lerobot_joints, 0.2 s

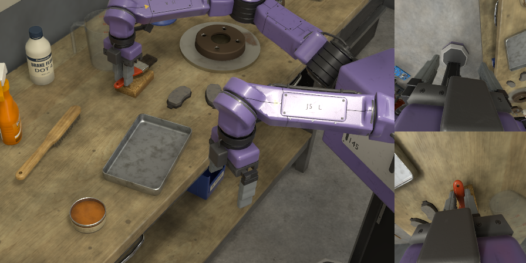R joints 136 78 42 72 64 110 109, 466 -613 65, 0 0 -100, 43 -90 0, 22. L joints 146 -9 38 59 20 -107 72, 519 -13 260, 0 0 -100, 0 -100 0, 94. Torso joints 710. Camera 1047 672 1225, -39 -60 -69, -86 50 5
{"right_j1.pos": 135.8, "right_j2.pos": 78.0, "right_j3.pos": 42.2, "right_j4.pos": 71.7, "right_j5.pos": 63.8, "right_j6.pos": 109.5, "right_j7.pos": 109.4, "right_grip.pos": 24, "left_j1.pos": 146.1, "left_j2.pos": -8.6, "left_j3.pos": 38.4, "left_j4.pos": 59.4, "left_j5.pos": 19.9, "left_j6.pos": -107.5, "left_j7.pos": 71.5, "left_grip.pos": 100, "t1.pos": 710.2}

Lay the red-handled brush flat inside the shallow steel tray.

{"right_j1.pos": 135.6, "right_j2.pos": 75.9, "right_j3.pos": 43.7, "right_j4.pos": 79.1, "right_j5.pos": 64.9, "right_j6.pos": 109.7, "right_j7.pos": 115.4, "right_grip.pos": 0, "left_j1.pos": 146.1, "left_j2.pos": -8.6, "left_j3.pos": 38.4, "left_j4.pos": 59.4, "left_j5.pos": 19.8, "left_j6.pos": -107.5, "left_j7.pos": 71.5, "left_grip.pos": 100, "t1.pos": 710.2}
